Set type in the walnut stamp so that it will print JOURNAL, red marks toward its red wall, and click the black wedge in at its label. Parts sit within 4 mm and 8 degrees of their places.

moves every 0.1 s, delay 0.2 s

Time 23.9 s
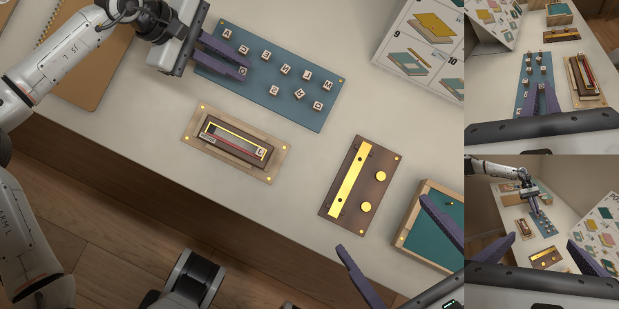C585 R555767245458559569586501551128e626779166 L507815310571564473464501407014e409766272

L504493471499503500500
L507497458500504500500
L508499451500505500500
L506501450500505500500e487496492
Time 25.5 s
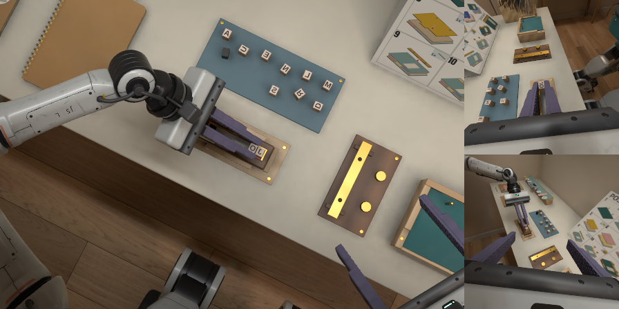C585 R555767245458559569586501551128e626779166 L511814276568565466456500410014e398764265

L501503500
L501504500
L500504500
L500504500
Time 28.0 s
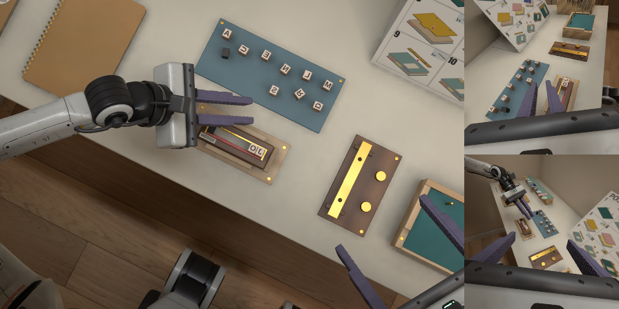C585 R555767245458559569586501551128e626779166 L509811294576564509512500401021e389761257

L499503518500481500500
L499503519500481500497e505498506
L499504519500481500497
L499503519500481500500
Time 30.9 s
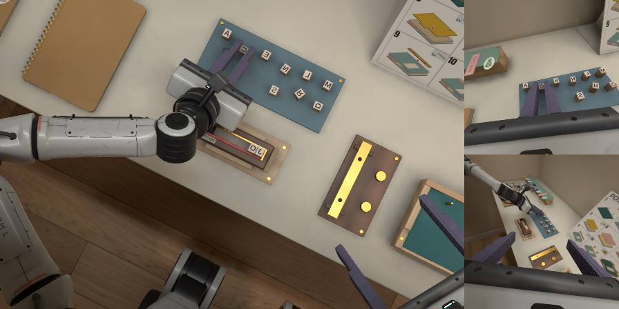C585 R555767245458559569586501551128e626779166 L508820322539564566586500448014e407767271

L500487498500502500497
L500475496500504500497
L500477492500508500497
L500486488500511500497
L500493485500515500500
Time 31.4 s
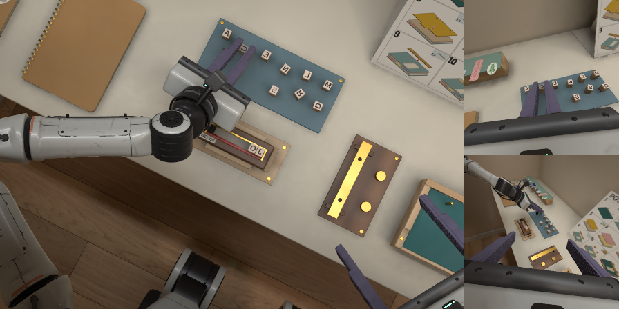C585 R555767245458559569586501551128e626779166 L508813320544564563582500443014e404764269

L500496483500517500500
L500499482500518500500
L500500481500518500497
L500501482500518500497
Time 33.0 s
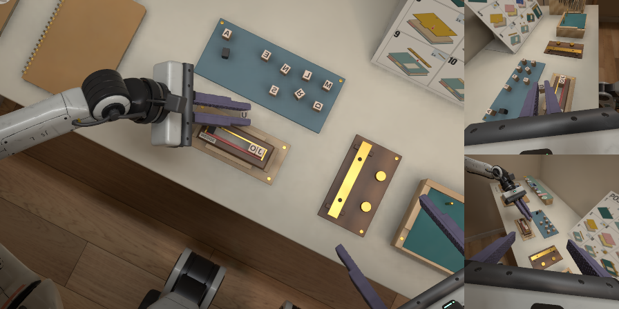C585 R555767245458559569586501551128e626779166 L508811288577564493491500400014e390762258

L500500482500518500500
L500500481500518500500
L500500483500516500500
L500501490500510500500
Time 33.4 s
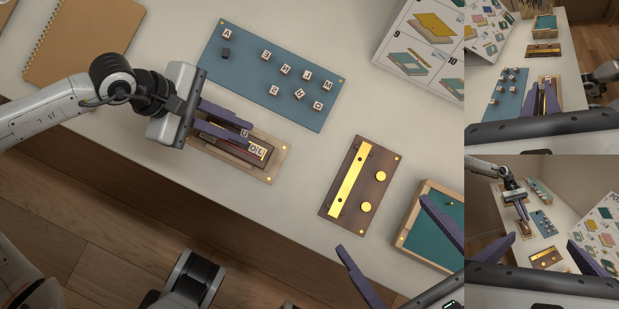C585 R555767245458559569586501551128e626779166 L508811280572564472464500407014e394762262

hold
L500500500
hold
L500500500
L500502500
L501504499
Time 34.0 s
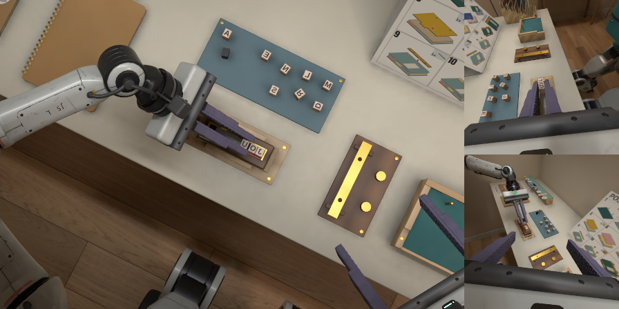C585 R555767245458559569586501551128e626779166 L508812278569564466456500410014e396762264

L501504499
L500504500
hold
L501502501
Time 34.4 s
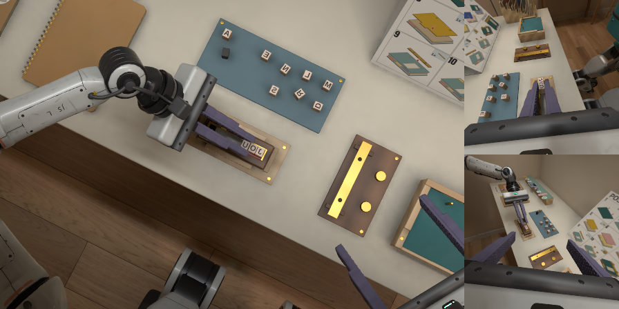C585 R555767245458559569586501551128e626779166 L508813277569564466456500410014e396763264

L501503501
L500504500
L500504500
L500503500
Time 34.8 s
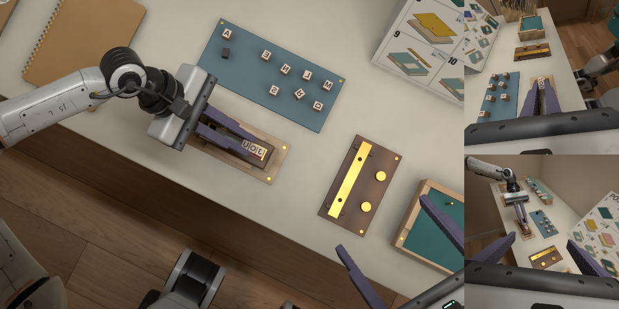C585 R555767245458559569586501551128e626779166 L509814278569564466456500410014e397763264

L500502500
hold
L500500500500500501497
hold
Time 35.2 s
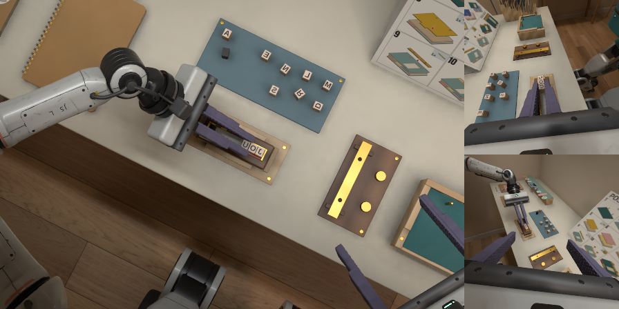C585 R555767245458559569586501551128e626779166 L508815278569564466456500410014e397763264

hold
L500500500500500499497
L500500500500500499497
L500500500500500500497
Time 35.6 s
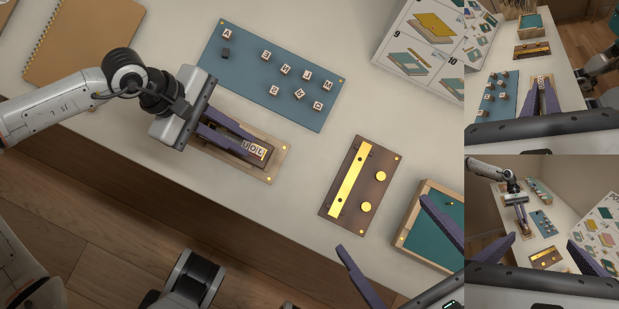C585 R555767245458559569586501551128e626779166 L509815278569564466456500410014e397763264

hold
hold
L500500500500500500506
hold
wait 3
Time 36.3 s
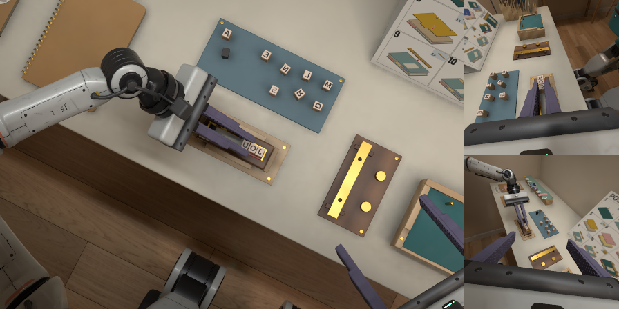C585 R555767245458559569586501551128e626779166 L509815278569564466456500410014e397763264

hold
L499495500
L498485502500498500500
L498482504500494500500
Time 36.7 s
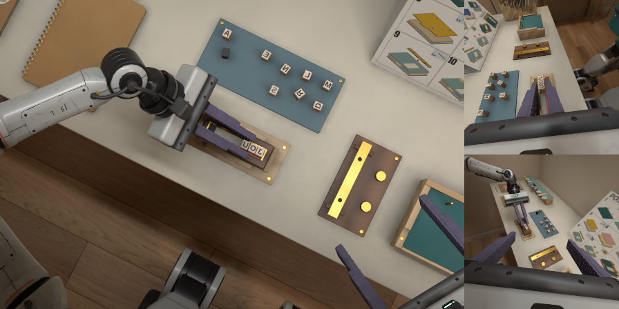C585 R555767245458559569586501551128e626779166 L508815278569564466456500410020e397763264

L500487504500490500500
L503494504500487500500
L505497505500484500500
L505499506500482500500
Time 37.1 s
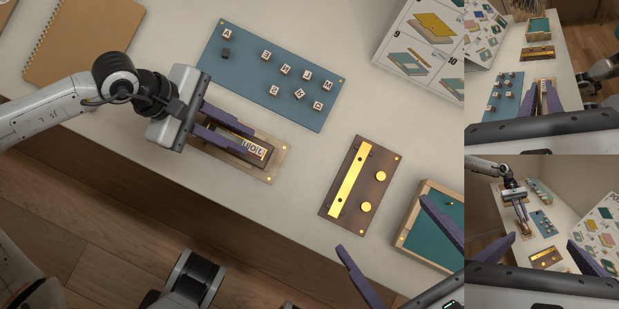C585 R555767245458559569586501551128e626779166 L508809280573564476469500405020e393761261

L505500506500481500500
L505501505500482500500
L506501505500482500500
L506501505500481500500
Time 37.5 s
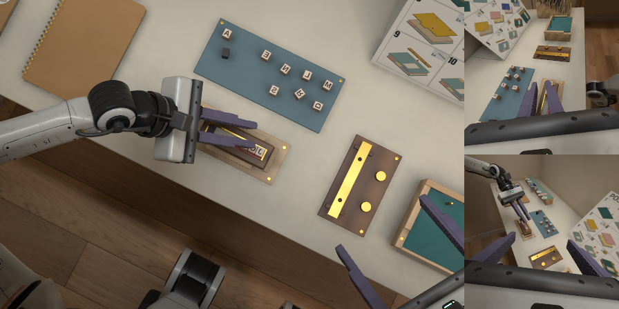C585 R555767245458559569586501551128e626779166 L511809282576564497496500400020e389760257

L506502505500481500500
L506502505500481500500
L506502506500482500500
L506502506500482500500
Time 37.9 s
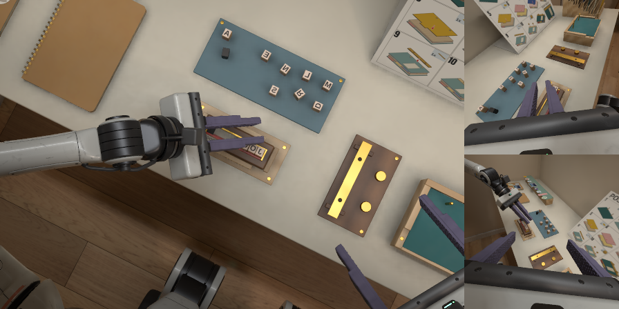C585 R555767245458559569586501551128e626779166 L513810284574564519524501403020e390760258

L506502506500481500500e516502515
L506501506500480500500e520503518
L506501507500481499500e526504519
L507502506500481499500
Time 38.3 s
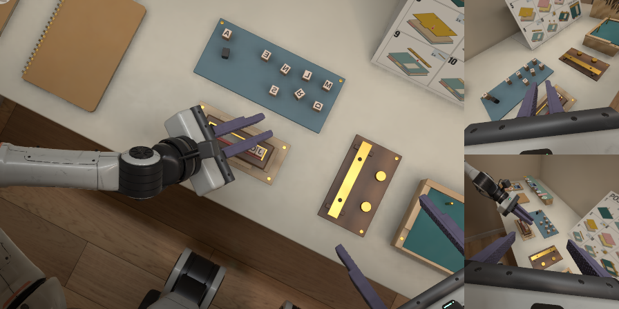C585 R555767245458559569586501551128e626779166 L516810286566565538550501413020e397761264

L507502506500481500500
L506501505500481500500
L505501506500481500500
L506502506500481500500
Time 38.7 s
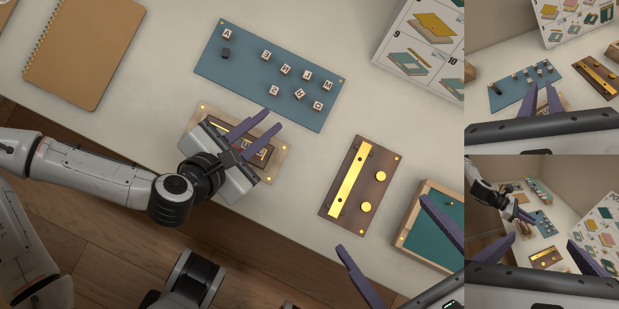C585 R555767245458559569586501551128e626779166 L519811289553564555572500431020e411764274

L506502505500482500500
L506502505500482500500e547504510
L505503505500481500500e546502508
L506503505500481500500e546494506
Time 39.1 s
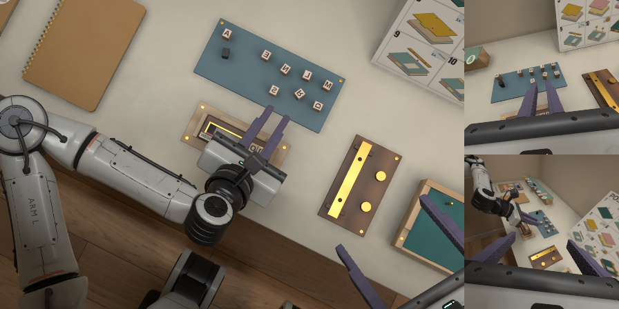C585 R555767245458559569586501551128e626779166 L522812291536564568588500453020e431767280

L506502505500482501500e544484504
L506501505500482501500e543480501
L506502505500481500500e541482498
L506502505500481500500e539483496
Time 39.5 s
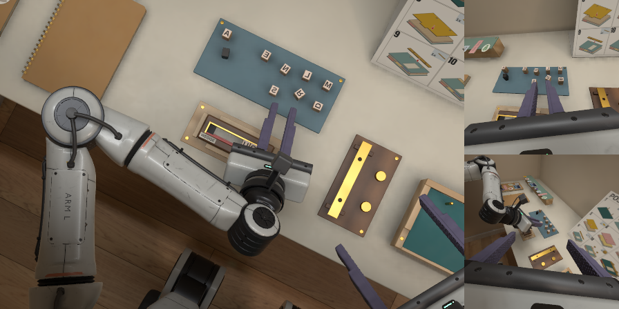C585 R555767245458559569586501551128e626779166 L524813294515564575598500480020e450762282

L506502505500482500500e536482493
L506502505500482500500e534481491
L506501505500482500500e533482489
L506501505500482500500e531485488
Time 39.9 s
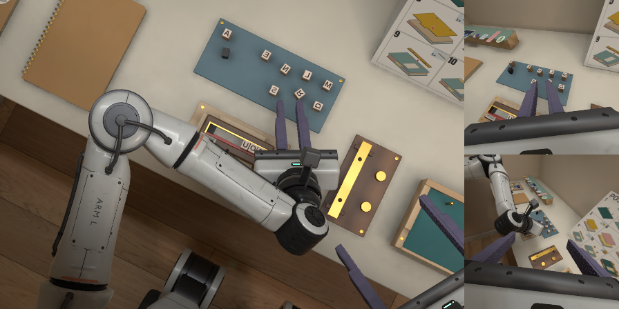C585 R555767245458559569586501551128e626779166 L527814296493564577600500508020e467755279

L506502505500482500500e529487487
L506503505500482500500e528486485
L506502505500482499500e529488483
L506501505500482499500e527490482
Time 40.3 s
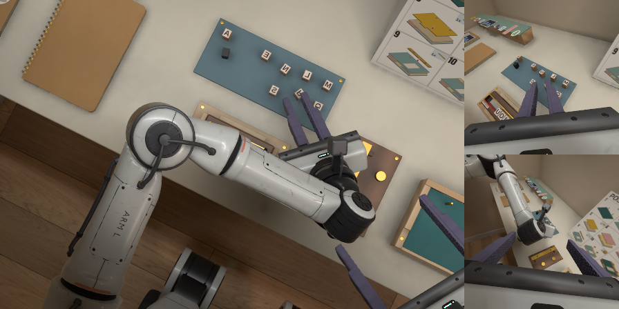C585 R555767245458559569586501551128e626779166 L529815298472564572593501536020e481748273

L506502505499483500500e527494481
L506501504500487500500e521497484
L503500502500494499500e510499493
hold
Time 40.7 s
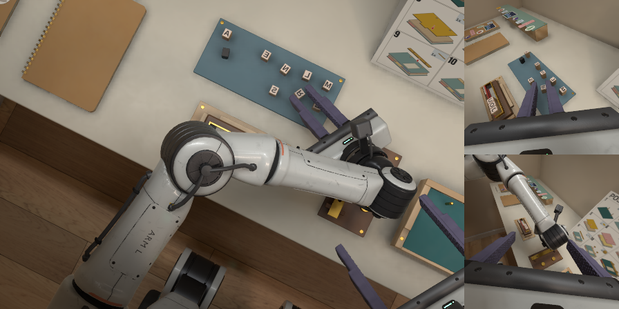C585 R555767245458559569586501551128e626779166 L532815300455564562581500558020e492746265

hold
hold
L500504501500500500500
L499507503
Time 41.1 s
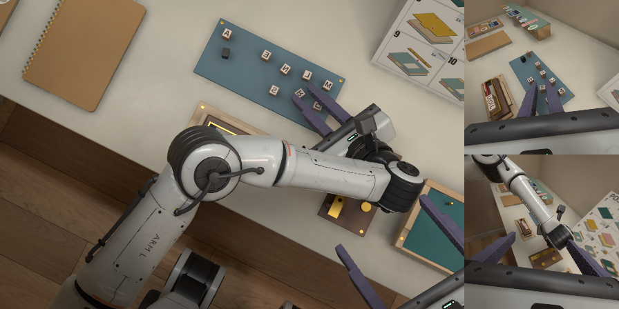C585 R555767245458559569586501551128e626779166 L532815300455564562581500559020e492745265

L498510504
L497511504
L497509503
L499505501
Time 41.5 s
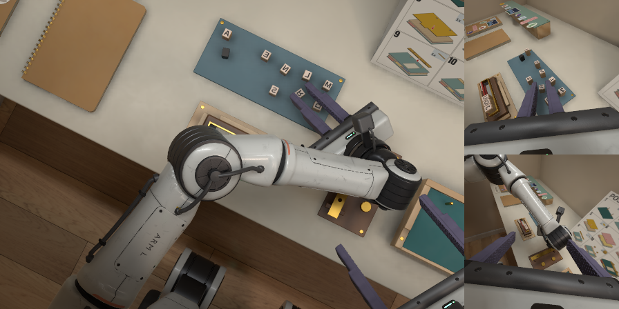C585 R555767245458559569586501551128e626779166 L531819302455564562581500559020e492748266

L500502500
hold
L500500500500500500491
hold
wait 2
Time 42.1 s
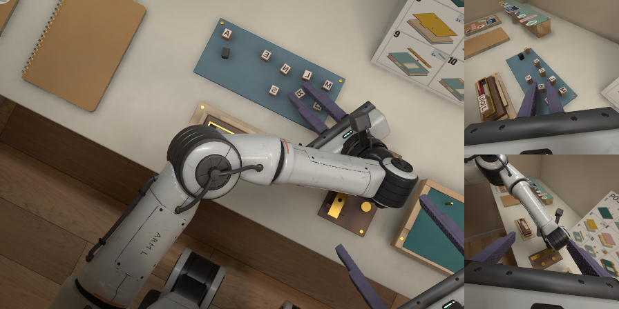C585 R555767245458559569586501551128e626779166 L531821302455564562581500559020e492748266

hold
hold
L498487499500504500497
L497476498500509500500
L496478497500514500500
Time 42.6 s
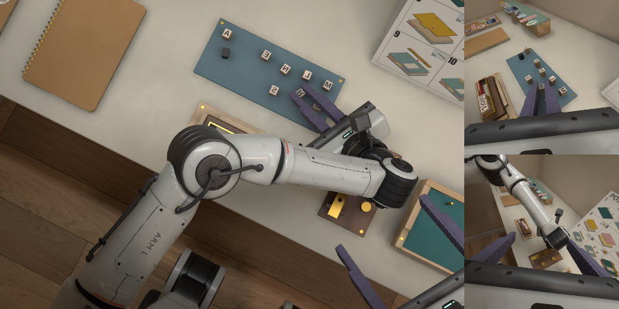C585 R555767245458559569586501551128e626779166 L531820302455564562581500559014e491747267

L494488497500517501500
L494493496500518501500
L494495496500518500500
L494497496500518500500
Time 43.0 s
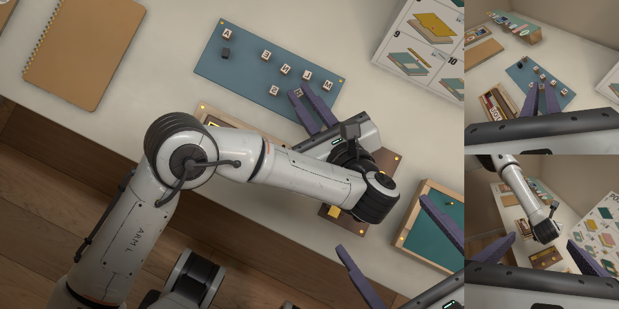C585 R555767245458559569586501551128e626779166 L529812301470564571592500539014e481737270

L494498496500518500500
L494499497500517500500
L494499497499517501500
L494499496499518501500e471489504
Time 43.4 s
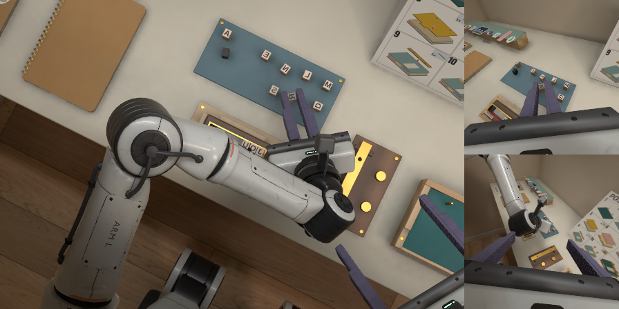C585 R555767245458559569586501551128e626779166 L526811299491564577599500512014e469733274

L494500496500518500500e469490504
L494500496500518500500e467494504
L494500497500518500500e465496503
L494501497500518500500e463496502
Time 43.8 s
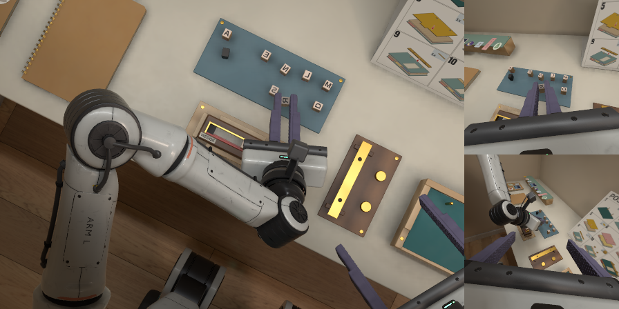C585 R555767245458559569586501551128e626779166 L524811297512564576599500484014e456729275

L494500496500518500500
L494500496499518500500
L495500496499518500500e449516501
L495500495500519500500e445527500
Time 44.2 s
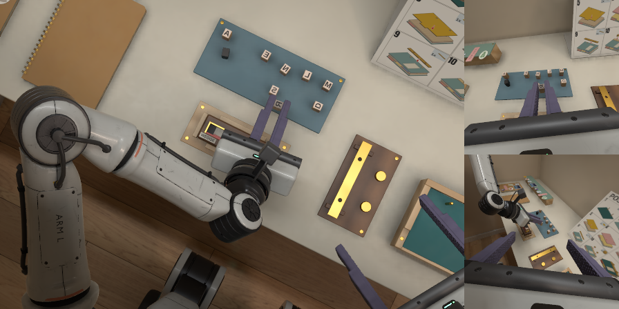C585 R555767245458559569586501551128e626779166 L521811295533564570590500457014e438728275

L494500496500519500500e446529494
L494500497500518500500e446528490
L494500496500518500500e451527486
L494501496500518500500e456524483
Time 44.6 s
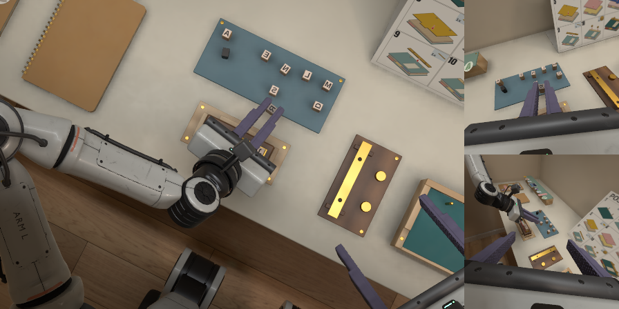C585 R555767245458559569586501551128e626779166 L519811293550565557575500434014e415740273

L494501496500519500500e462520480
L494500497500519500500e467514480
L494500496500518500500e475510483
L494500496500518500500e482509486
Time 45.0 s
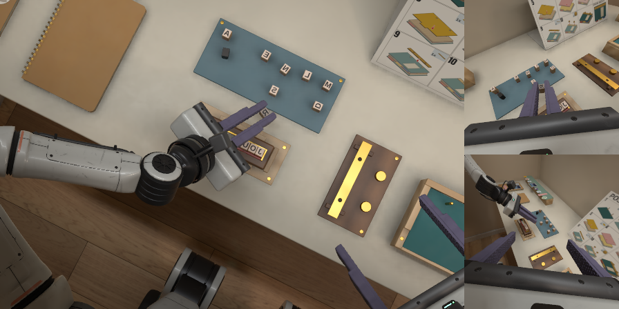C585 R555767245458559569586501551128e626779166 L516811292564565541554500416014e398749265

L494500496500519500500e486508488
L494500496500519500500
L494500496501519500500
L494500496501519500500
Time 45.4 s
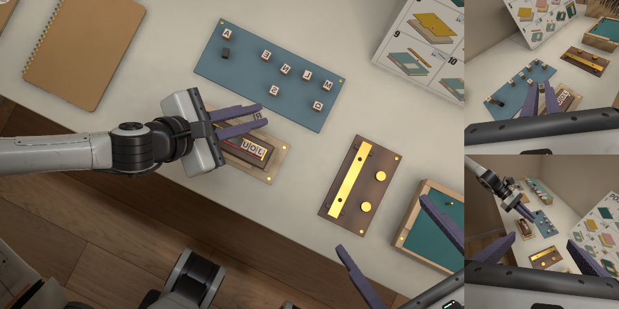C585 R555767245458559569586501551128e626779166 L513811290573564522529499404014e391752259

L495501495500519500500
L495500494500519500500
L495500494500519500500
L494500494500519500500
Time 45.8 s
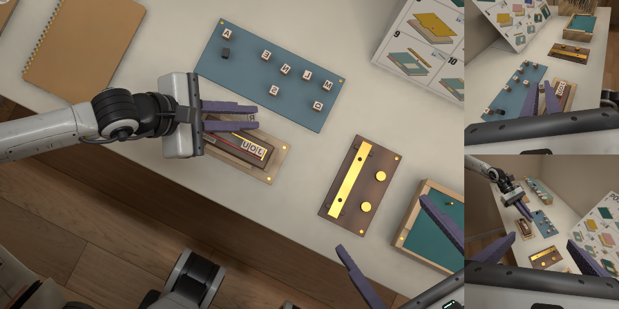C585 R555767245458559569586501551128e626779166 L511811289577564501502500400014e391754259

L494500494500519500500
L494500493500519500500
L493501491501518500500
L492503486501514500500
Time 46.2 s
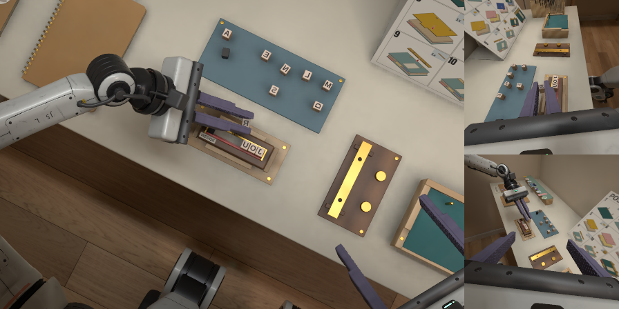C585 R555767245458559569586501551128e626779166 L508811286574564479473500404014e395754263

L492503482500509500500
L495502487
hold
hold
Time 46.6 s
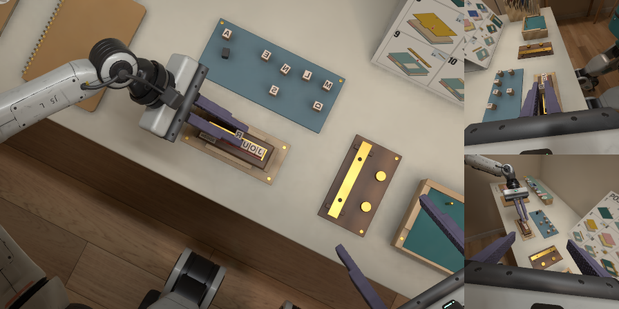C585 R555767245458559569586501551128e626779166 L505812281569564467457500410014e396755263

hold
L501503499
L502505499
L501505499
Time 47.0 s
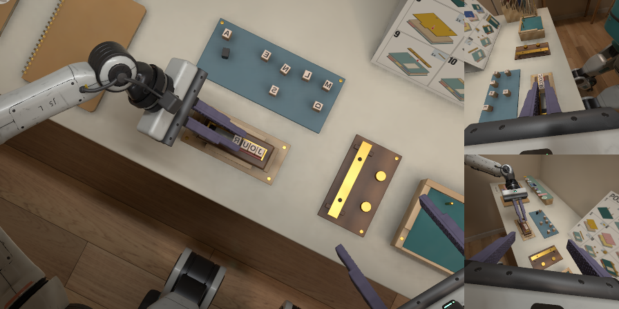C585 R555767245458559569586501551128e626779166 L505812280569564466456500410014e395755263

L500504500
L500503501
L501502501
L501502501
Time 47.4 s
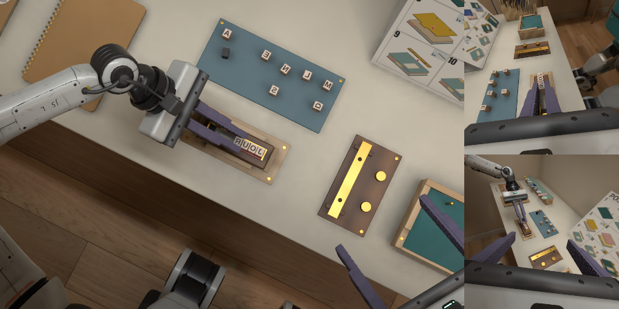C585 R555767245458559569586501551128e626779166 L505814279569564466456500410014e396756263

L500504500
L500504500
L500503500
L501502500
